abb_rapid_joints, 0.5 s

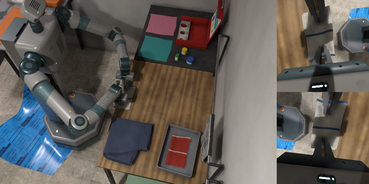R joints 69 34 -93 105 73 -69 -18, 549 -92 818, 0 21 -98, 100 0 0, 11. L joints 50 24 -66 102 60 -90 -23, 551 34 818, 0 -21 -98, -100 0 0, 11. Torso joints 759. Base. Camera 920 -982 2436, -14 53 -84, 98 22 -2
T_ROB_R: MoveAbsJ [69.5,34.1,-93.4,104.9,72.9,-68.6,-17.9], vmax, fine, tool0;
T_ROB_R: g_MoveTo 10.7;
T_ROB_L: MoveAbsJ [50.4,23.8,-66.2,101.6,60.1,-89.6,-22.9], vmax, fine, tool0;
T_ROB_L: g_MoveTo 10.7;
Set_torso [759.0];
Set_base [0.0,0.0,0.0];

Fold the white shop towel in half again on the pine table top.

T_ROB_R: MoveAbsJ [69.4,34.7,-93.4,106.7,72.3,-68.9,-16.6], vmax, fine, tool0;
T_ROB_R: g_MoveTo 10.6;
T_ROB_L: MoveAbsJ [50.0,24.2,-66.2,103.5,59.9,-90.2,-21.7], vmax, fine, tool0;
T_ROB_L: g_MoveTo 10.6;
Set_base [-0.1,0.0,0.0];
